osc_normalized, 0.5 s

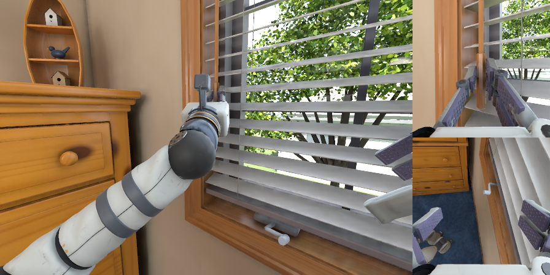R 320 -233 1130, 60 32 -73, 58 -81 12, 120. L 592 -76 1245, 88 -28 40, -30 -95 0, 16. Camera 142 -9 1220, 98 -10 -17, -10 -100 0

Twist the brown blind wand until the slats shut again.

[0.000, 0.000, 0.000, 0.000, 0.000, 0.000, -1.00, -0.006, -0.017, -0.006, -0.012, 0.002, 0.479, 0.49]
